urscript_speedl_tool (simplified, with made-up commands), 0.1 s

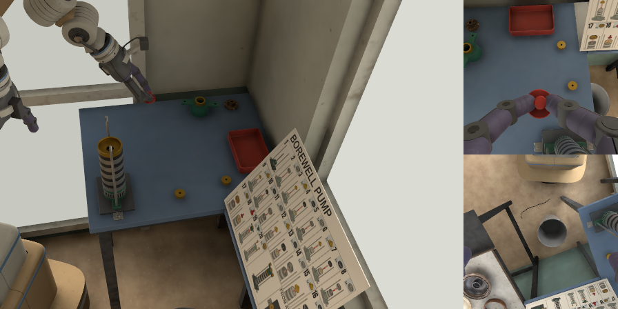R -290 637 525, 0 100 0, 18 0 98, 126, tips 0 -74 146, 0 74 147. L -111 778 861, 53 84 14, 25 0 -97, 7, tips 0 11 145, 0 -12 147. Base. Camera 1080, 8 75 66, 99 -11 0

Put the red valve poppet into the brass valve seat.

right: speedl(in_tool([0.000, -0.005, 0.001, 0.00, 0.00, 0.00]), a=5)
right: rq_move(0)
right: set_thumb([0.000, 0.000, 0.000])
right: set_index([0.000, 0.000, 0.000])
left: speedl(in_tool([-0.175, 0.110, -0.066, -0.02, -0.01, -0.02]), a=5)
left: rq_move(255)
left: set_thumb([0.000, 0.000, 0.000])
left: set_index([0.000, 0.000, 0.000])
set_base([0.000, 0.000, 0.00])
